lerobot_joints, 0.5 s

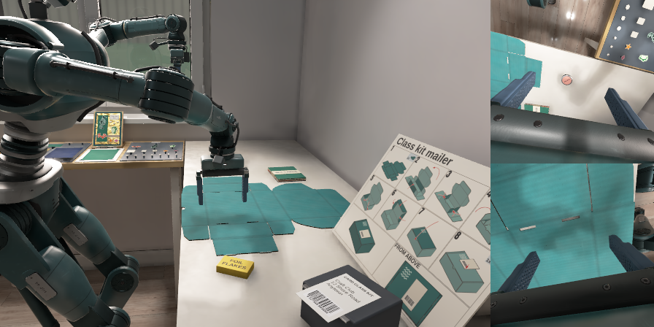R joints 83 24 -106 90 83 -70 -23, 466 -78 63, 2 2 -100, -100 -2 -2, 110. L joints -2 108 16 113 112 -95 27, 347 403 338, 0 0 -100, 0 100 0, 110. Torso joints 387. Base. Camera 369 -996 441, 16 94 -29, 99 -16 2
{"right_j1.pos": 82.7, "right_j2.pos": 23.9, "right_j3.pos": -106.0, "right_j4.pos": 89.8, "right_j5.pos": 82.6, "right_j6.pos": -69.8, "right_j7.pos": -22.8, "right_grip.pos": 100, "left_j1.pos": -2.4, "left_j2.pos": 107.9, "left_j3.pos": 16.5, "left_j4.pos": 113.1, "left_j5.pos": 111.9, "left_j6.pos": -95.2, "left_j7.pos": 27.2, "left_grip.pos": 100, "t1.pos": 387.0, "forward.pos": 0.0, "left.pos": 0.0, "turn_left.pos": 0.0}

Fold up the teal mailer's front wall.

{"right_j1.pos": 83.2, "right_j2.pos": 24.1, "right_j3.pos": -106.2, "right_j4.pos": 89.9, "right_j5.pos": 83.5, "right_j6.pos": -71.8, "right_j7.pos": -22.6, "right_grip.pos": 100, "left_j1.pos": -2.4, "left_j2.pos": 107.9, "left_j3.pos": 16.4, "left_j4.pos": 113.2, "left_j5.pos": 111.9, "left_j6.pos": -95.2, "left_j7.pos": 27.2, "left_grip.pos": 100, "t1.pos": 386.9, "forward.pos": -0.1, "left.pos": -0.3, "turn_left.pos": 0.0}
